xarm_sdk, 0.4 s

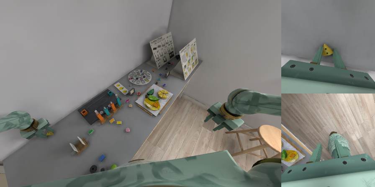R 248 -398 192, 0 -1 -100, -94 -34 1, 42. L 394 571 16, -1 0 -100, -70 72 1, 34. Base. Head -8 50. Camera 113 -11 665, 64 -9 -77, -14 -99 0
right.set_servo_cartesian([248.3, -397.7, 192.4, 179.6, -0.3, -70.3])
right.set_gripper_position(322)
left.set_servo_cartesian([394.2, 570.5, 16.0, 179.7, -0.2, -135.9])
left.set_gripper_position(260)
base.move(0.0, 0.0, 0.0)
head.move(-8.1, 50.1)

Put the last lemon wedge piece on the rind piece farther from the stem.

right.set_servo_cartesian([248.3, -397.6, 192.5, 179.6, -0.3, -70.3])
left.set_servo_cartesian([394.1, 570.6, 28.8, 179.7, -0.2, -135.9])
left.set_gripper_position(160)
